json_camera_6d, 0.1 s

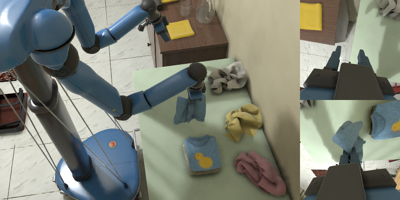R 185 1 1396, 3 47 88, 14 87 -47, 10. L 83 -338 1647, 40 43 81, 13 85 -51, 49. Base. Camera 2172, -5 -58 -81
{"right": {"position": [0.185, 0.001, 1.396], "rotation": [0.990, -0.134, 0.038, 0.136, 0.872, -0.470], "gripper": 0.010}, "left": {"position": [0.083, -0.338, 1.647], "rotation": [0.907, -0.312, -0.281, 0.133, 0.848, -0.513], "gripper": 0.049}, "base": [0.000, 0.000, 0.000]}

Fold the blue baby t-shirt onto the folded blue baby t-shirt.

{"right": {"position": [0.194, 0.012, 1.392], "rotation": [0.990, -0.134, 0.038, 0.137, 0.882, -0.451], "gripper": 0.006}, "left": {"position": [0.082, -0.338, 1.647], "rotation": [0.907, -0.312, -0.281, 0.133, 0.848, -0.513], "gripper": 0.049}, "base": [0.000, 0.000, 0.000]}
